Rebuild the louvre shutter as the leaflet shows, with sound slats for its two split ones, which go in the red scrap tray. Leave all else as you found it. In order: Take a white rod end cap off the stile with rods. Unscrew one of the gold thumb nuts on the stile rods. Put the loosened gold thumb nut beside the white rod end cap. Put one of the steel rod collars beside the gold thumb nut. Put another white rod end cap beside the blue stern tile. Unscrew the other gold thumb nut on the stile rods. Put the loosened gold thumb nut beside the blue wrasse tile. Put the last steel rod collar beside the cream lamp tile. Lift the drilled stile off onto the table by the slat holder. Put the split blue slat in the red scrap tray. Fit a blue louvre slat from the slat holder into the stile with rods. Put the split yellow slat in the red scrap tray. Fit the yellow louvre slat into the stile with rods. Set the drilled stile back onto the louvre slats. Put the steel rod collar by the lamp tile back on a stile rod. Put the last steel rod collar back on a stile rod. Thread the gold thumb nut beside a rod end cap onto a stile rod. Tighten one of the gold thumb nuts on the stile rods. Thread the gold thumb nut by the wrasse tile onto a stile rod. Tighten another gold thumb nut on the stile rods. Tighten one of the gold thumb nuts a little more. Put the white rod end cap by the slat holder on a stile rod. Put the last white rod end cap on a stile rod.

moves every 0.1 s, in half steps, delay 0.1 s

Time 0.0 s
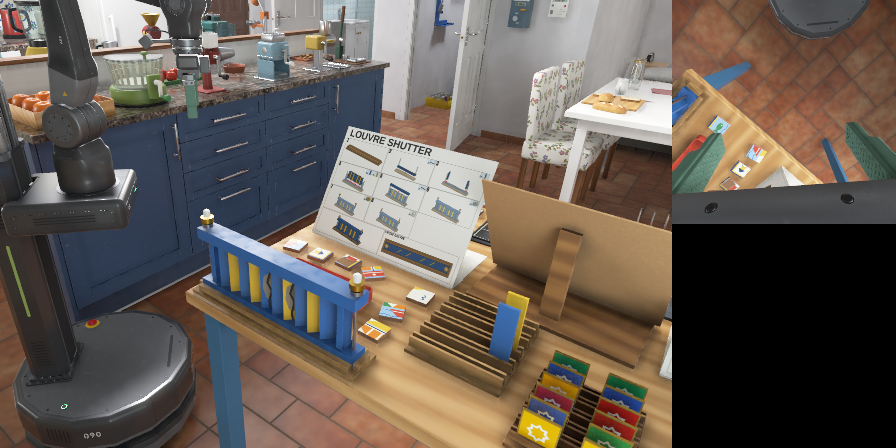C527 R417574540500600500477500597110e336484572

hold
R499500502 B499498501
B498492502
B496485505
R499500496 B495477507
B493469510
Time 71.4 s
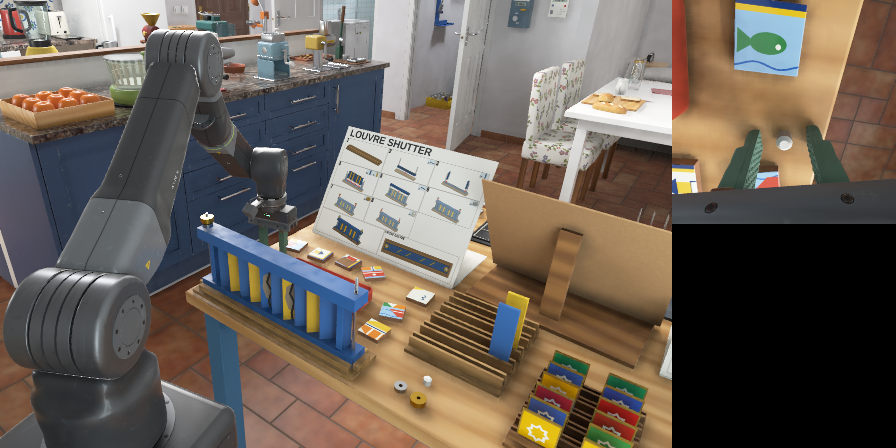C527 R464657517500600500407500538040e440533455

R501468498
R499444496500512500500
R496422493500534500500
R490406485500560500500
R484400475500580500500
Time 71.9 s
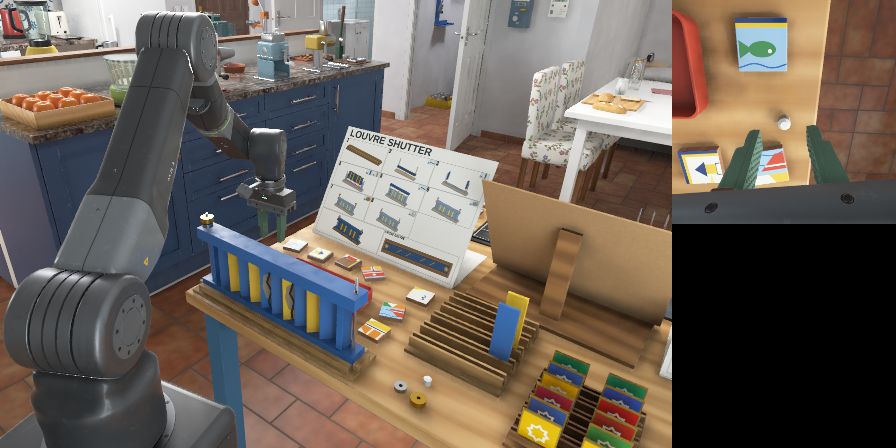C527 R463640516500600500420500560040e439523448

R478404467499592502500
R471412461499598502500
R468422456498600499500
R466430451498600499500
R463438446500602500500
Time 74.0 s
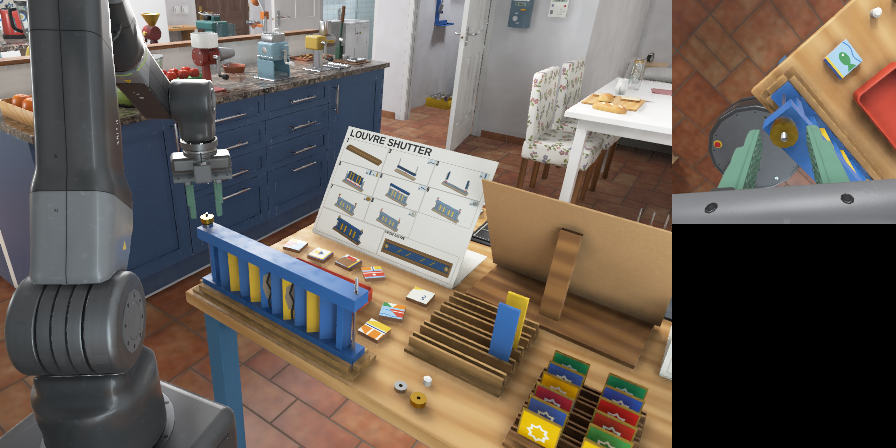C527 R436614479500600499595500530040e425494411

hold
hold
hold
R501498498500500500460
hold
hold
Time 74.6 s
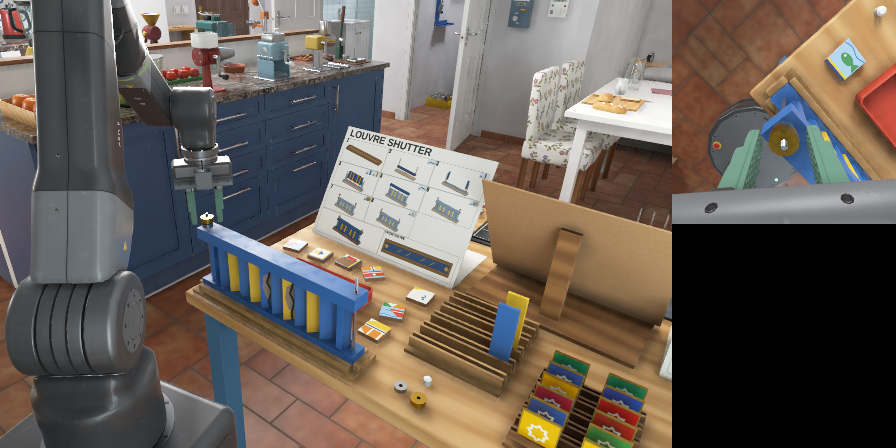C527 R436616479500600499595500530038e425494412

hold
hold
hold
R501498498502474501500
R501498498502426501500
R501498498500394500500
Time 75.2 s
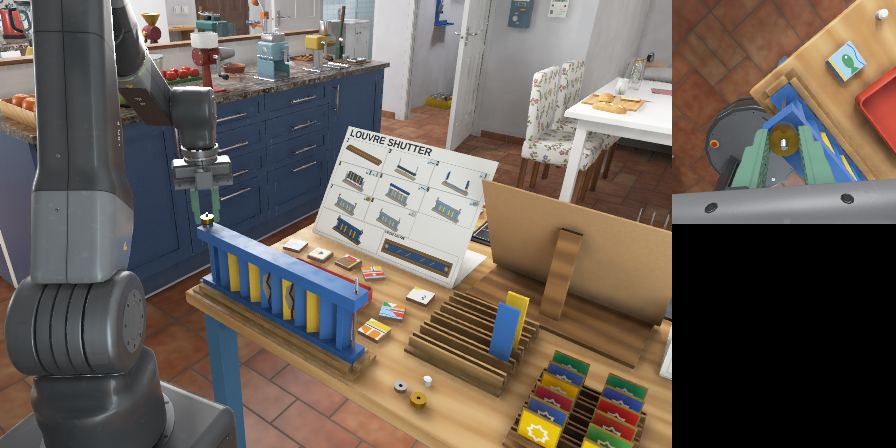C527 R436616479500600500589500545026e425494412

R501498498500384500500
R501498498500382500500
R499498498500382500500
R499498498500382500500
R501498498500382500500
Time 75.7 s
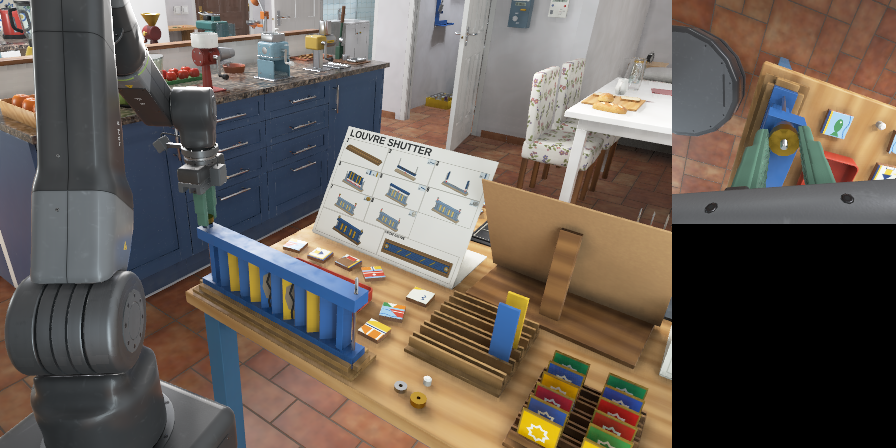C527 R436616479500600500500500600026e425494412

R501498498500384500500
R501498498500384500500
R501498498500382500500
R501498498500382500500
R499498498500382500500
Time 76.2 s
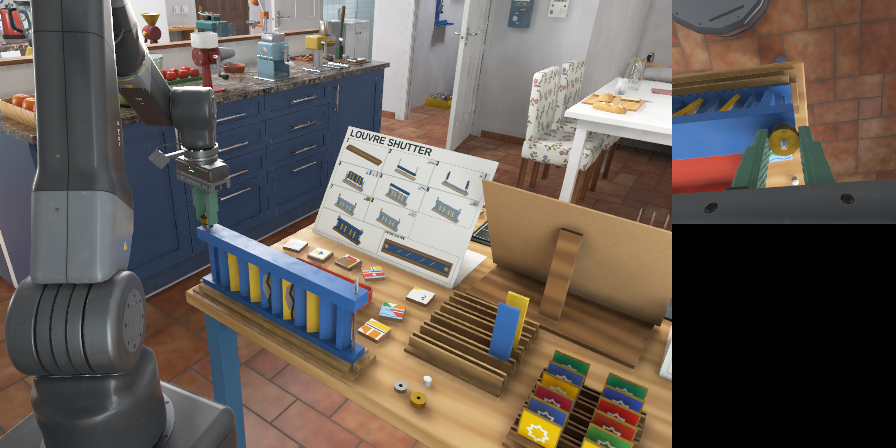C527 R436616479500600500410500543026e425494412

R499498498500382500500
R501498498500382500500
R501498498500382500500
R501498498500382500500
R501498498500382500500
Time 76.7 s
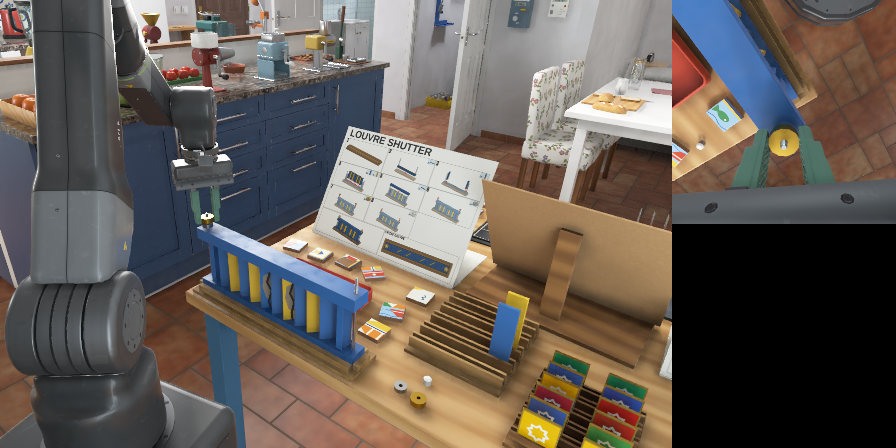C527 R436616479500600500422500437026e425494412

R501498498500382500500
R501498498500382500500
R501498498500384500500
R501498498500384500500
R501498498500382500500
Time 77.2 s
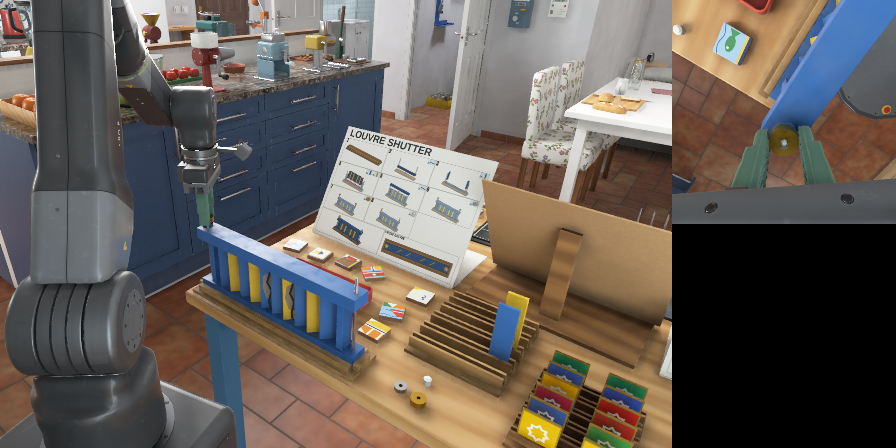C527 R436615479500600500522500403026e425494412

R501498498500382500500
R501498498500382500500
R501498498500382500500
R501498498500408500500
R501498498500456500500
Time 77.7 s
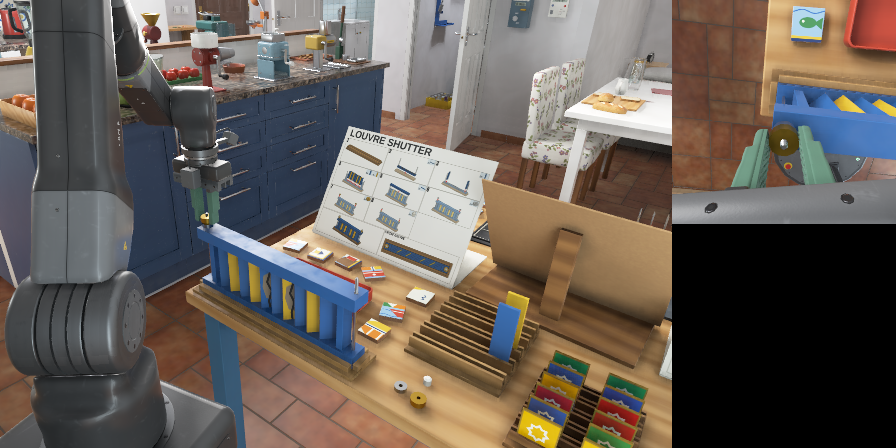C527 R436615479500600500597500476026e425494412

hold
hold
R501498498500500500510
R501498498500500500509
hold
hold
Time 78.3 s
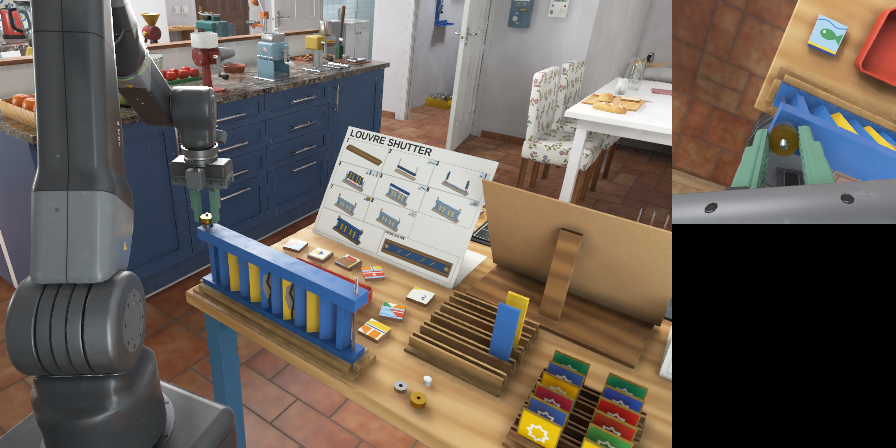C527 R436615479500600500599500487036e425494412

hold
hold
R501500498500510500500
R501500498500550500500
R501500498500594500500
R501498498500614500500
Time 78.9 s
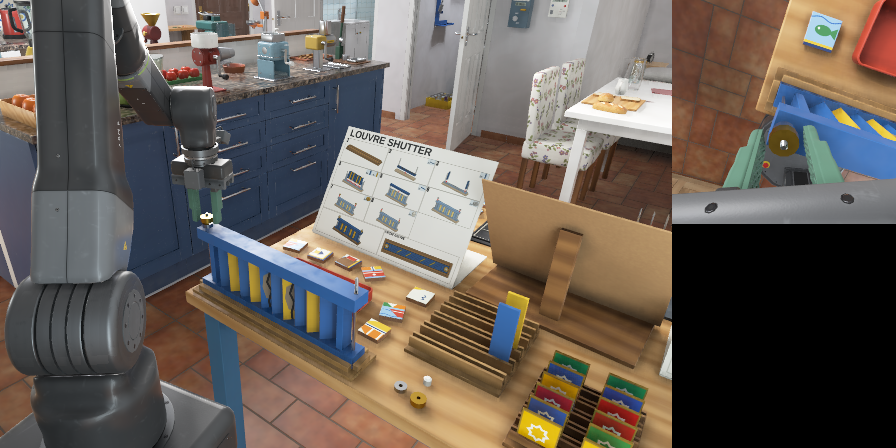C527 R436615479500600500592500461035e425494412

R501498498500618500500
R499498498500618500500
R499498498500618500500
R501498498501616498500
R501500498501616498500
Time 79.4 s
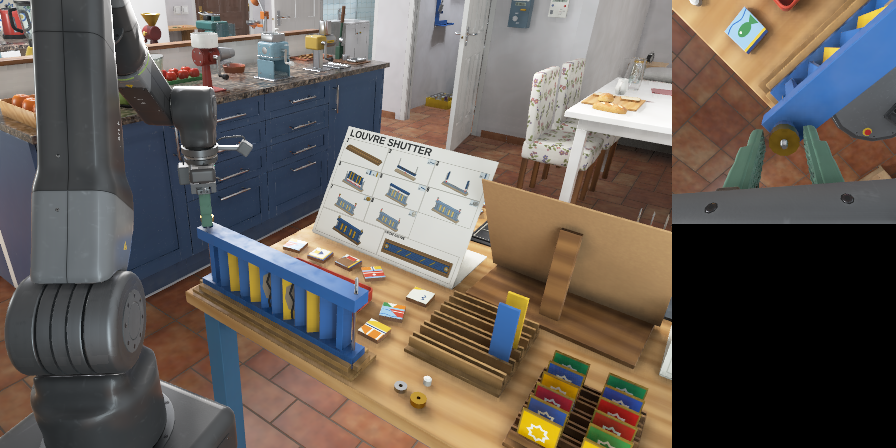C527 R435615479500600500505500400035e425494412

R501500498500618500500
R501498498500618500500
R501498498500618500500
R501498498500618500500
R501500498500618500500
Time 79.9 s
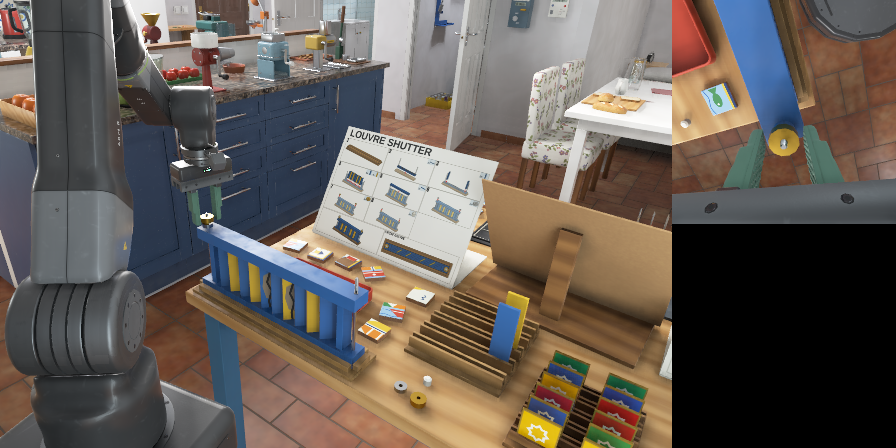C527 R436615479500600500407500463035e425494412

R501500498500618500500
R501498498500616500500
R501498498500616500500
R501498498502618501500
R501498498502618501500
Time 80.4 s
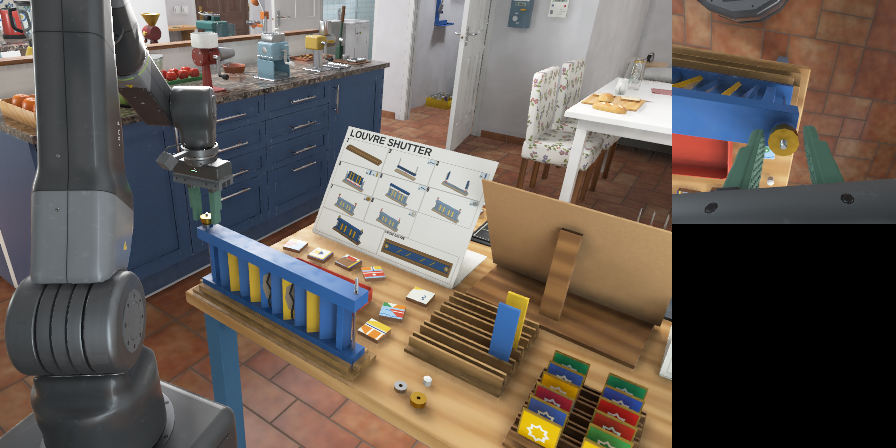C527 R436615479500600500419500559035e425494412

R501498496500618500500
R501500498500618500500
R501500498500618500500
R501500498500616500500
R501498498500616500500
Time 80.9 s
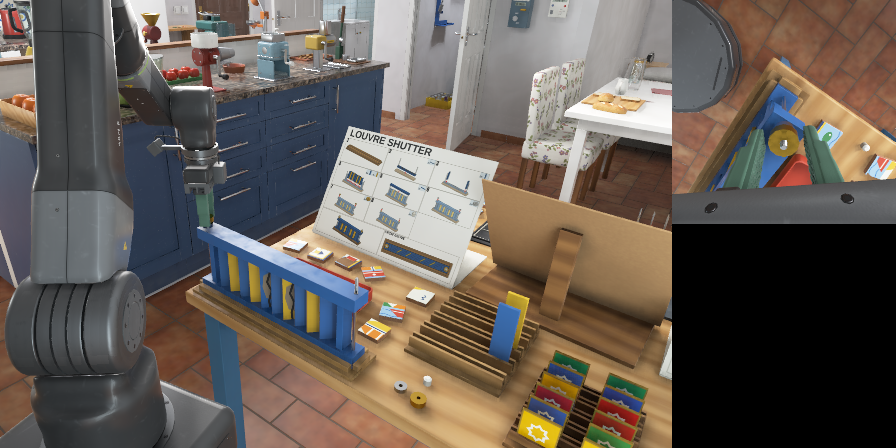C527 R436615479500600500518500598035e425494412

R501498498500618500500
R501498498500618500500
R501498498500610500500
R501498498500568500500
hold
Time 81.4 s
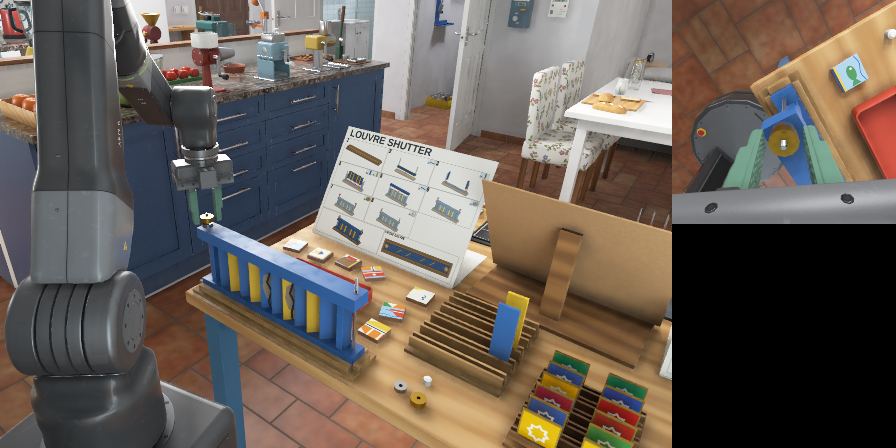C527 R436615479500600499595501531035e425494412

hold
R499500498501500498500
hold
hold
R501498498502500501466
